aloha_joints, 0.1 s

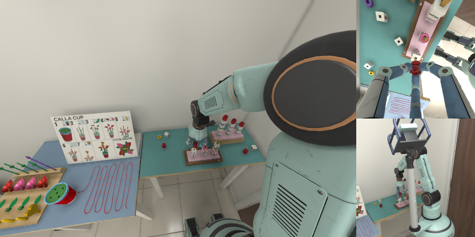R joints -9 12 119 -2 41 -161, 388 59 966, 0 0 -100, -99 15 0, 19, tips 0 -17 146, 16 9 146, -16 9 146. Torso joints 272. Base. Camera 53 199 1523, 69 -9 -72, -13 -99 0
[-0.149, 0.212, 2.081, -0.034, 0.709, -2.814, 0.14, 0.000, -0.017, 0.146, 0.016, 0.009, 0.146, -0.016, 0.009, 0.146, 0.272, 0.000, 0.000, 0.000]

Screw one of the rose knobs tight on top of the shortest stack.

[-0.149, 0.220, 2.081, -0.034, 0.703, -2.814, 0.03, 0.000, -0.013, 0.144, 0.009, 0.005, 0.143, -0.010, 0.005, 0.143, 0.272, 0.000, 0.000, 0.000]
